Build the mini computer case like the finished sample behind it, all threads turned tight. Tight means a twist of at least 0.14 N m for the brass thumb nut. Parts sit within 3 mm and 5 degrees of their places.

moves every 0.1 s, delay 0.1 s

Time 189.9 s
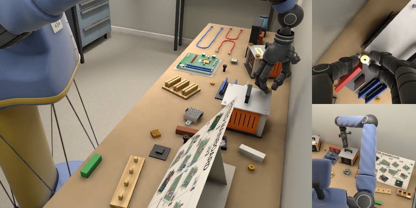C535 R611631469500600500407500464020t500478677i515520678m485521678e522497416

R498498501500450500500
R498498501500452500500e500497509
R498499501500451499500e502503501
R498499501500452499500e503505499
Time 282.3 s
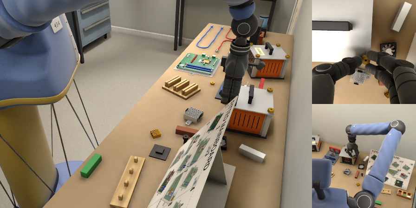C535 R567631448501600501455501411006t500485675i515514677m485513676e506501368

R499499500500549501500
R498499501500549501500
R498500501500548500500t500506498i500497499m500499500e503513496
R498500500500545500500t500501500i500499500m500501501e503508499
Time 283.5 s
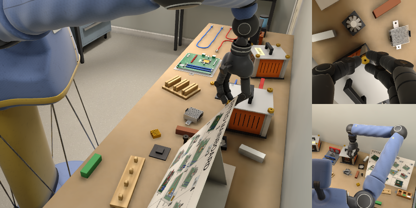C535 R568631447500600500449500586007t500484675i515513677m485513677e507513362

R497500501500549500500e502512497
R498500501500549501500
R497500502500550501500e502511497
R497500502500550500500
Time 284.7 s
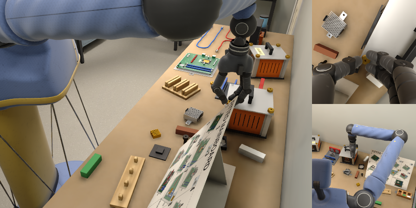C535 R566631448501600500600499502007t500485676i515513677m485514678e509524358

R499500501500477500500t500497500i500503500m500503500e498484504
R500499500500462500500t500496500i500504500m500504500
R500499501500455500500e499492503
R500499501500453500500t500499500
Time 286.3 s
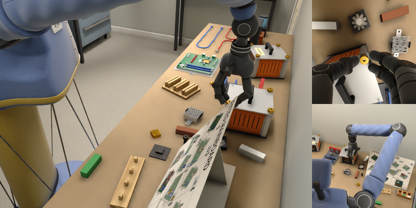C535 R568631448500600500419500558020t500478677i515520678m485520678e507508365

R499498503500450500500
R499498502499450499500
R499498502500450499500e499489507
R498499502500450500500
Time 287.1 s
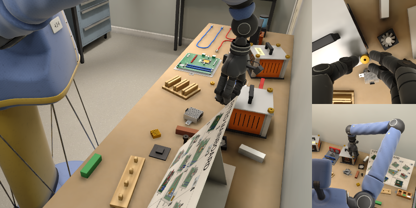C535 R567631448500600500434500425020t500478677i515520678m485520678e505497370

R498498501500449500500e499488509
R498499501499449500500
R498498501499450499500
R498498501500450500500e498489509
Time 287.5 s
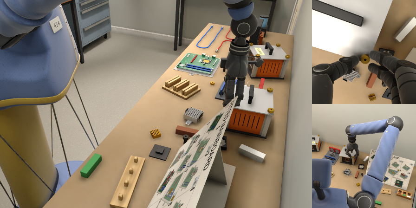C535 R567631448500600500502500400020t500478677i515520678m485520678e504491374

R498498500500450500500
R499498500500449500500
R498499500500450500500e498488512
R499499500500455500500
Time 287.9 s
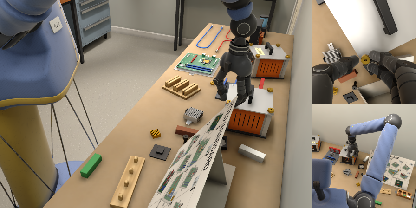C535 R566631448500600500569500428020t500478677i515520678m485520678e503486378

R499498501500473499500
hold
hold
hold
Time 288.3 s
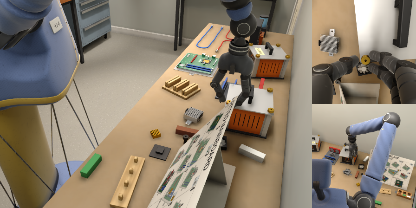C535 R566631448501600500589500454020t500478677i515520678m485520678e502482381

R498499501499501501500e504506498
R498500501t500505500i500496500m500495500e505509496
Rt500506500i500495500e503508496
R499499501t500506500i500495500m500494500
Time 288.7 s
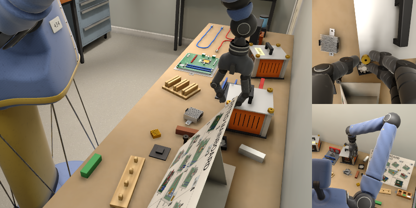C535 R566631448500600500588500453016t500480677i515518678m485518678e502483381

Rt500506500i500499500m500494500
Rt500501499m500494499
Rt500506497i500494498m500496498
Rt500515493i500486495m500490495
Rt500521491i500483493m500486494
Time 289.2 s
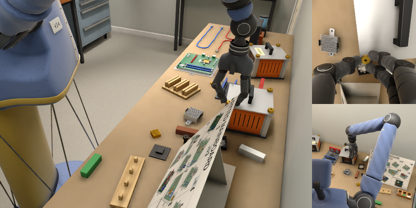C535 R566631448500600500588500453009t500484677i515517679m485513678e502484380

hold
hold
R499499500500504500500t500518492
R499499501500521500500e504515488
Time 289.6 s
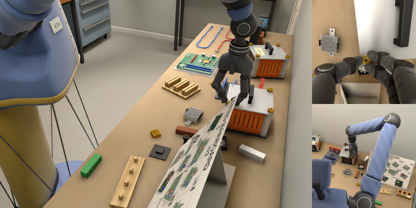C535 R566631448500600500588500453005t500486676i515515678m485512677e502484380

R500499501500540500500t500520490i500482493m500486494
R500499501500550500500t500522489i500481492m500485493
R500499501499551500500t500524487i500479491m500483492
R500499501499551500500t500525487m500483492
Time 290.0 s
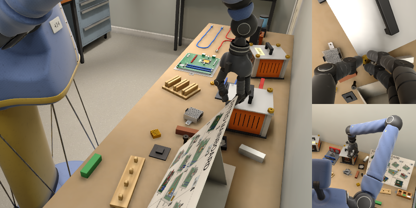C535 R566631448499600500557501418005t500486676i515515678m485511677e504490375

R500499501500551499500i500479490e504516491
R499499500500552499500
R499499500500552500500
R499502501500551501500t500515492i500484493e506517495
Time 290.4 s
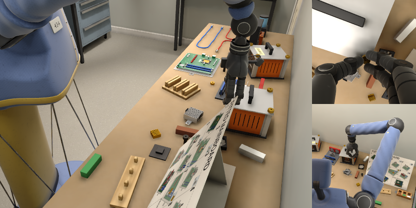C535 R567630448500600500485500401000t500494673i515511677m485509676e505496371

R499502501499551501500t500516492
R499502501499551500500t500517491
R499502500499551500500i500483492m500485492e504516494
R499502500500551501500
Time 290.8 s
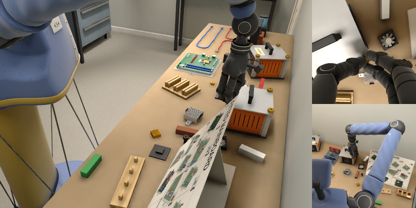C535 R568630448501600500422500438000t500494673i515511677m485509677e506502368

R499502500500552501500e504515495
R498502500500552500500
R498502500500551500500
R498502500500549501500e503515495
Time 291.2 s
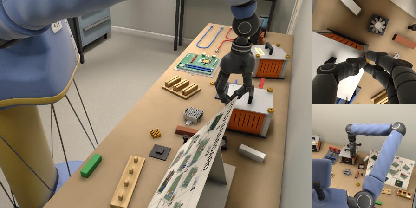C535 R568630448501600500400501509000t500494673i515511677m485509676e507507365

R498502500500549501500
R498502500500549501500e503514496
R498502500500549500500
R497502500500549500500e502513495
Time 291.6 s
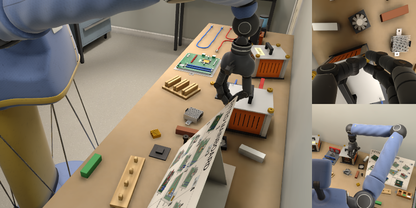C535 R568630447500600500431500573000t500494673i515511677m485509676e507511363

R497502500500549500500
R497502500500549501500
R497502500500549500500e501513495
R497502501500549500500
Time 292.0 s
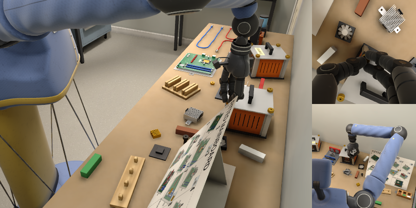C535 R568630447500600499495501600000t500494673i515511677m485509677e508516361

R497502501500550500500e501512496
R497502501500550500500
R497502501500549500500e501511496
R498502501500548500500
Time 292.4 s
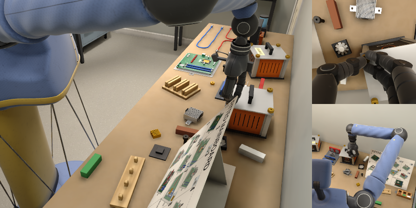C535 R567630447500600500563500578000t500494673i515511677m485510677e508520360

R498502502500543500500e501500501
R498502501500535500500e499486505
R499502501500521500500e498486504
hold
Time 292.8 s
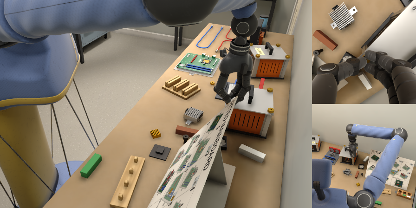C535 R566630448500600500596500528000t500494672i515510677m485512677e508518360

R499503500500503500500
hold
hold
R499500501500498500500i500486493e500497502
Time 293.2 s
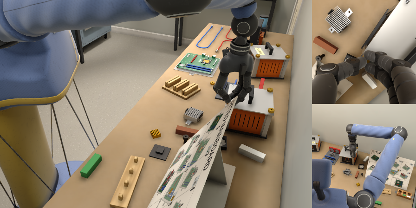C535 R567630447500600500598500521000t500494673i515509676m485512677e508516361

R498498501500497500500t500511494i500490495m500486494e499492503
Rt500497500i500501499m500497498e499494502
R499498501499496499500t500489503i500507501m500503500
R499498501500479499500t500483504i500512502m500508501
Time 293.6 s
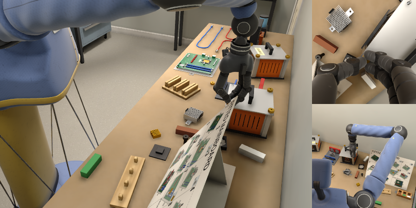C535 R566630447499600500597501523000t500494672i515509676m485512677e507513362

R500499501500461500500t500482505i500513503m500510502e500495503
R500500501500452500500t500490502i500507501m500506501
R500499501500451500500t500498500i500502500e500491505
R500499501500451500500
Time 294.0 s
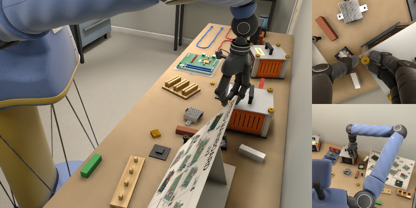C535 R567630447500600500576500565022t500476677i515521678m485520678e507511363

R500500501500451500500t500502500i500499500e500491505
R500500501500452500500
R500499501500452500500e499491505
R500499501500451500500
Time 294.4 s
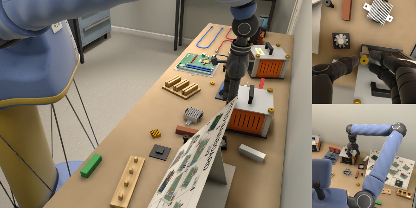C535 R567631447500600500515500599021t500478677i515521678m485521678e506506365

R500499502500451500500e500491507
R500499502500457500500
R499499502500475500500
hold
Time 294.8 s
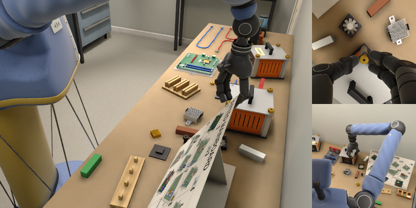C535 R568631447499600500448500586020t500478677i515520678m485521678e506502368

R499499500500499499500
hold
hold
R499498500
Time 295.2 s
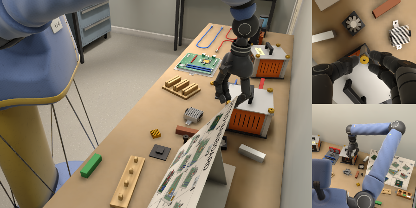C535 R568631447500600500442500582020t500478677i515520678m485521678e506502368

R500499499t500504500i500496500m500496500
Rt500505500i500495500m500495500
Rt500505500i500495500m500495500
R499498501t500505500i500495500m500495500
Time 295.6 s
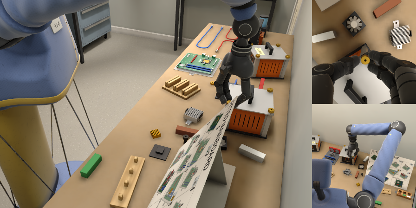C535 R568631447500600500442500582014t500481677i515518678m485518678e506502367

Rt500501500i500499500m500495500
Rt500501499m500499499
Rt500511496i500492497m500493497
Rt500519491i500485494m500487494
Rt500519491m500487494
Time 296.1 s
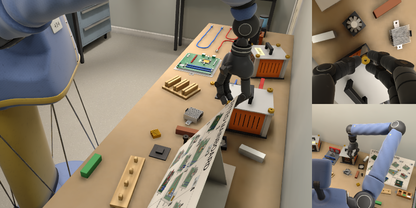C535 R568631447500600500442500582007t500484676i515515678m485514678e506502367

Rt500519491i500485494m500488495
R499500502500503500500i500485493
R499502501500521500500t500510496i500488495m500491496e502507498
R498502500500539500500m500490496
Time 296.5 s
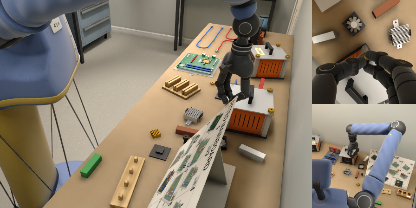C535 R568630447500600500446500584000t500494672i515511677m485509676e506502367

R498502500500549500500t500511495i500488494m500489495e503516493
R499502500500549500500t500511494i500488494m500487494
R499503501500542500500e502513494
R500503501501534500500t500512494i500490495m500485493
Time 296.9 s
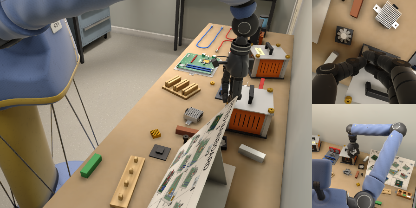C535 R567630446500600499510501600000t500494672i515507675m485512677e506506365

R501502501501521500500
R501502501t500513493i500491495m500483492
hold
Rt500514493i500491495m500481492
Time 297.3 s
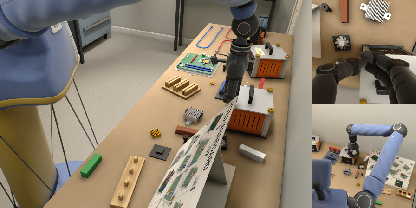C535 R567630446500600500533500594000t500494672i515505675m485513677e506508364

Rm500482492
R500500501500500500500t500508496i500496497m500487494
R499498501500498500500t500495502i500507501m500498499
Rt500484505i500515503m500507501
R499498501500498500500t500486505i500512503m500504501
R499498501500483500500t500484504i500514503m500508501e500496502
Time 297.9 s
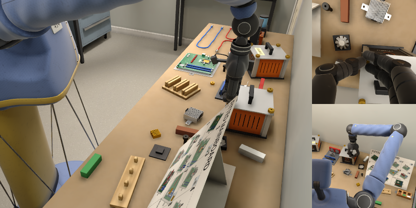C535 R567630446500600500531500595000t500490673i515509675m485514677e506508364

R501498502500464499500t500494501i500506501m500504500
R501498503500454499500t500498500i500503500e500491506
R500500502500452500500
R500499501500451500500t500501500e500490507
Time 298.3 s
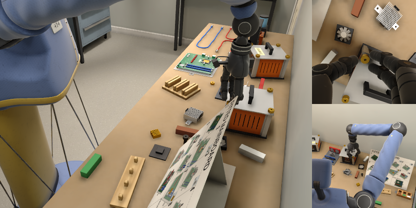C535 R567630447500600500488500599022t500477677i515521678m485521678e506504365

R500499501500451500500
R499498502500451500500e499489508
R499499502500450499500
R499498502500449499500e499488509
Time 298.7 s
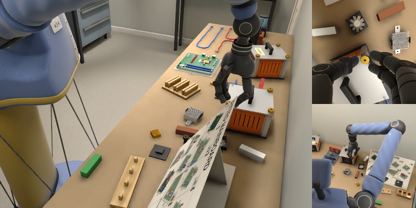C535 R568630447499600500426500567021t500478677i515521678m485521678e505499369

R499499502500449500500
R499499502500449500500
R499500502500449500500e499489510
R499499502500449499500
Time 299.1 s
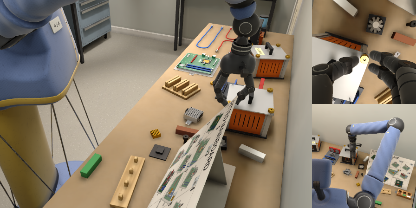C535 R568631447500600500400500498021t500478677i515521678m485521678e504494372

R498498502500449499500
R497498501500449500500e499487511
R498498501500448500500
R498499502500449500500
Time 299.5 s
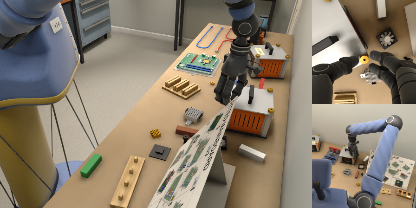C535 R567631448500600500429500430021t500478677i515521678m485521678e503488377

R498500501500449500500e498488513
R499499500500449500500
R498498501500448499500
R498498501500449499500
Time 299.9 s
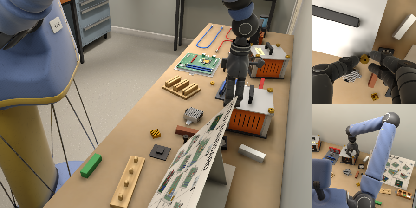C535 R567631448500600500496500400021t500478677i515521678m485521678e502481383

R498499500500451500500
R498499500500451500500e501498505
R499499500500451500500e501502499
R498499499500458500500e502504498
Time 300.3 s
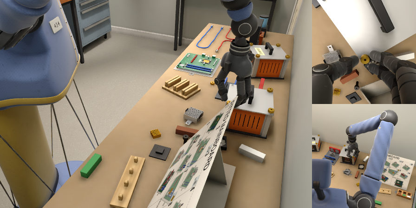C535 R567631447500600500564500423021t500478677i515521678m485521678e501477387

R499499500500476500500
R499498501
hold
hold
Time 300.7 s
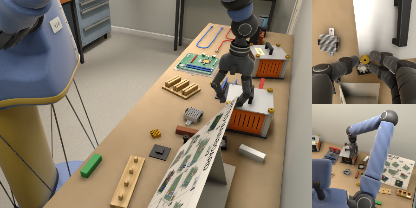C535 R567631447500600500589500454021t500478677i515521678m485521678e501477386

R499499502e504508496
R498499502t500504500i500497500m500497500e504510493
Rt500505500i500496500m500496500e503508495
Rt500505500
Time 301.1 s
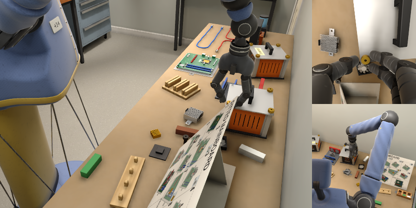C535 R566631447500600500588500453019t500479677i515520678m485520678e501479385

Rt500505500i500496500m500496500
Rt500505500i500499500m500496500
Rt500500499i500501500m500496500
Rt500499499m500496500
